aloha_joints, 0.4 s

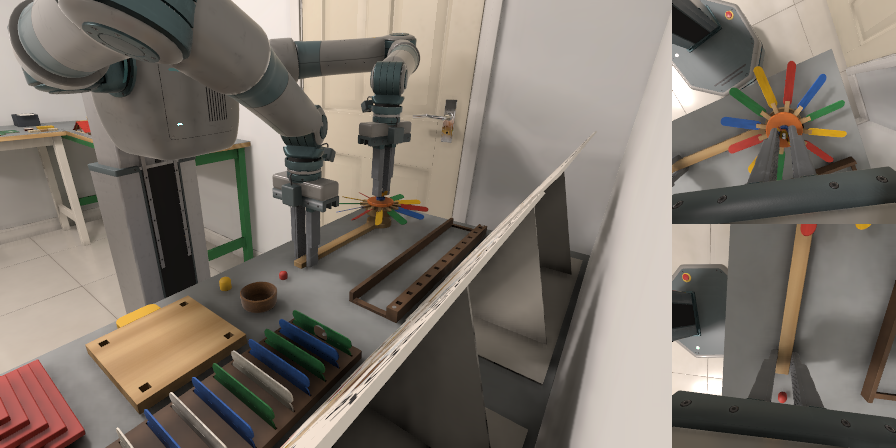R joints 99 20 -118 124 -98 65 23, 447 -57 14, 0 0 -100, 99 -16 0, 22. L joints 99 47 -107 125 -90 78 -126, 491 214 90, 0 0 -100, 41 91 0, 17. Torso joints 662. Base. Camera 809 -586 356, -45 81 -39, 87 49 2
[1.734, 0.812, -1.862, 2.183, -1.578, 1.364, -2.203, 0.13, 1.721, 0.350, -2.066, 2.160, -1.713, 1.127, 0.396, 0.17, 0.662, 0.000, 0.000, 0.000]

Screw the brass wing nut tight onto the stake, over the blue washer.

[1.750, 0.809, -1.872, 2.182, -1.565, 1.360, -2.858, 0.13, 1.727, 0.351, -2.062, 2.163, -1.706, 1.128, 0.394, 0.16, 0.659, 0.000, 0.000, 0.000]
